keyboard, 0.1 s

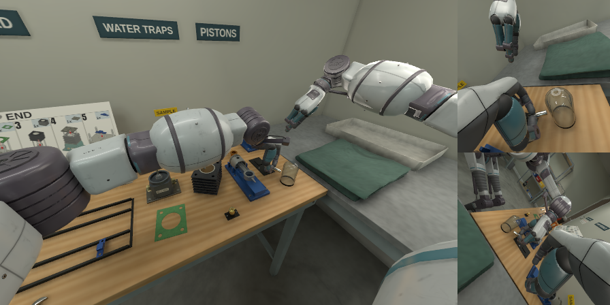R 276 274 625, -27 93 25, -76 -4 -65, 20, tips 22 30 153, 23 86 155, 8 54 93. L 172 390 483, 14 99 -7, -51 2 -86, 0, tips 24 -44 133, 28 -70 135, 8 -55 81. Base. Camera 415, 0 55 84, 100 0 0

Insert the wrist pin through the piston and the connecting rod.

R> d11 w6 L> d3 w5 q2
